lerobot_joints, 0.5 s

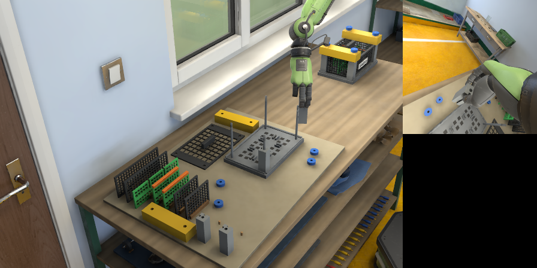R joints -47 126 82 30 101, 528 -437 258, -4 -2 -100, 85 52 -4, 22, tips 15 28 124, 24 66 125, 6 66 125, -10 43 56. Torso joints 812. Base. Camera 1743 195 1037, -62 -55 -55, -63 77 -6
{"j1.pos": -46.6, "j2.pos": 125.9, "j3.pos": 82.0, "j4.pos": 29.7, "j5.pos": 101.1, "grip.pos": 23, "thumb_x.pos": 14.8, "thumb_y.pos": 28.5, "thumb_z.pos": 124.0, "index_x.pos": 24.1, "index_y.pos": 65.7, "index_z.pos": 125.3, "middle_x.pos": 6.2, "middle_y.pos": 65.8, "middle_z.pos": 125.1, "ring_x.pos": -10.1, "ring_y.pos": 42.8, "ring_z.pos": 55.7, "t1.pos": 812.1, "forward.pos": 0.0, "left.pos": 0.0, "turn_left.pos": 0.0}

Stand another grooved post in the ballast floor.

{"j1.pos": -50.3, "j2.pos": 122.3, "j3.pos": 67.2, "j4.pos": 61.4, "j5.pos": 68.4, "grip.pos": 7, "thumb_x.pos": 16.3, "thumb_y.pos": 48.3, "thumb_z.pos": 118.1, "index_x.pos": 22.0, "index_y.pos": 54.8, "index_z.pos": 122.5, "middle_x.pos": 5.4, "middle_y.pos": 56.7, "middle_z.pos": 122.2, "ring_x.pos": -10.0, "ring_y.pos": 42.8, "ring_z.pos": 55.6, "t1.pos": 812.2, "forward.pos": -0.2, "left.pos": 0.0, "turn_left.pos": 0.0}
